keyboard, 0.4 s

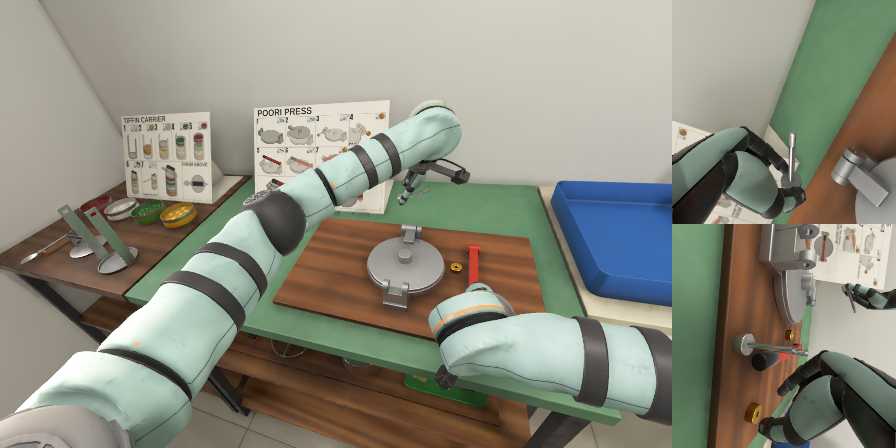R 208 425 269, 68 73 4, -6 0 100, 18, tips 13 18 105, 13 60 106, 5 37 62. L 102 353 538, -40 92 2, -33 -12 -93, 8, tips 13 -25 104, 13 -53 105, 6 -38 53. Base. Head 34 25. Camera 479, -8 60 80, 99 14 0

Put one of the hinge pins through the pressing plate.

L> a57 f59 w19 i5 e4 j21 x8
